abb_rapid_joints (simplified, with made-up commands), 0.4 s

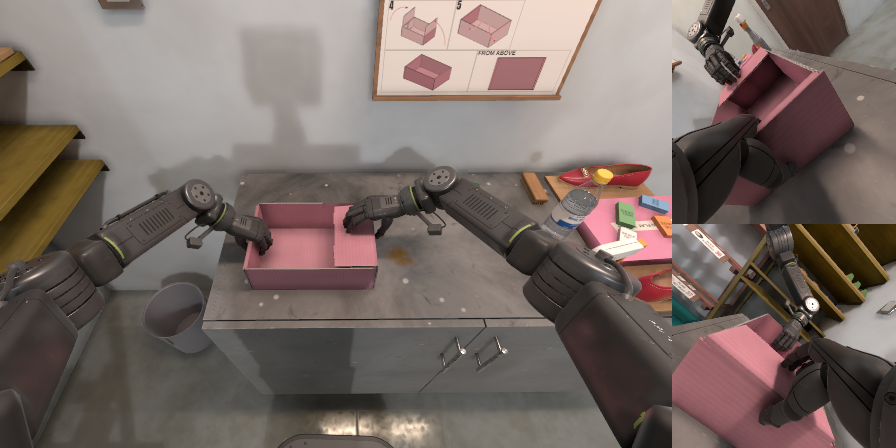R joints 56 22 -68 50 123 -63 -91, 563 -51 895, -1 37 -93, -3 93 37, 62, tips 13 4 106, 17 76 106, 3 81 105, -10 78 102, -23 79 90. L joints 52 36 -69 56 106 -62 -86, 546 210 831, 2 -1 -100, -5 100 -1, 5, tips 14 -32 102, 18 -49 105, 4 -51 104, -11 -50 102, -24 -54 91. Torso joints 802. Base. Head 2 51. Camera 123 2 1467, 63 2 -78, 3 -100 0
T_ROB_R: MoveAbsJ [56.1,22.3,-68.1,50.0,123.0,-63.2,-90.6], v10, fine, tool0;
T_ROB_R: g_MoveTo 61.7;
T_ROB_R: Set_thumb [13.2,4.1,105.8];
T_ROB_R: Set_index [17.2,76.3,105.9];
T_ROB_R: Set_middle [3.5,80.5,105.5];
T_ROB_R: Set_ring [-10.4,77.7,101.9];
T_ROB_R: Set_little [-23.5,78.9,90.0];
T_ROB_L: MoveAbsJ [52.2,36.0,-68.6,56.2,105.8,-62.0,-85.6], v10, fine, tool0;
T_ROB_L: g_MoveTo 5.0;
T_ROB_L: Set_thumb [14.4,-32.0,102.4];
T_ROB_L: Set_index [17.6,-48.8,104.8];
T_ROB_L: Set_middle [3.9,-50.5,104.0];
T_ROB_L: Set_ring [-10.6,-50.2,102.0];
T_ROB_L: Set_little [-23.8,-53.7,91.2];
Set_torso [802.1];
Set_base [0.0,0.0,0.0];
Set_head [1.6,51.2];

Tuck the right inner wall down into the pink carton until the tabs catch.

T_ROB_R: MoveAbsJ [55.8,22.5,-69.7,51.3,120.9,-61.4,-89.1], v20, fine, tool0;
T_ROB_R: g_MoveTo 28.0;
T_ROB_R: Set_thumb [14.6,35.0,99.9];
T_ROB_R: Set_index [17.3,59.7,104.8];
T_ROB_R: Set_middle [3.5,70.0,105.0];
T_ROB_R: Set_ring [-10.4,74.2,101.9];
T_ROB_R: Set_little [-23.5,76.4,91.0];
T_ROB_L: MoveAbsJ [52.2,33.6,-69.3,52.2,105.4,-62.6,-87.0], v40, fine, tool0;
T_ROB_L: g_MoveTo 0.0;
T_ROB_L: Set_thumb [13.7,-42.6,98.9];
T_ROB_L: Set_index [17.0,-42.6,102.8];
T_ROB_L: Set_middle [3.9,-49.8,103.4];
T_ROB_L: Set_ring [-10.0,-49.1,101.1];
T_ROB_L: Set_little [-23.4,-53.9,91.2];
Set_torso [801.0];
Set_base [0.0,0.1,0.0];
